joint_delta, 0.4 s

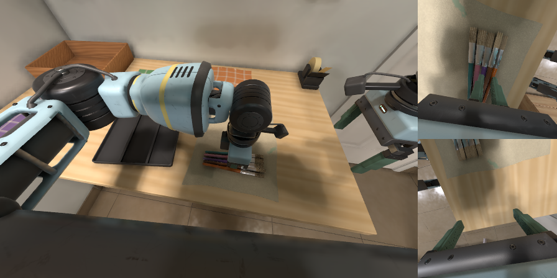R joints 126 65 -80 123 100 -101 -26, 420 -299 143, 0 0 -100, 100 -9 0, 110. L joints 117 6 -90 102 86 -90 0, 408 -51 38, -1 -1 -100, -100 9 1, 16. Torso joints 338. Base. Head 5 55. Camera 208 6 428, 57 5 -82, 9 -100 0

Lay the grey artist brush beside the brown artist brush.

L518548525513524479475503
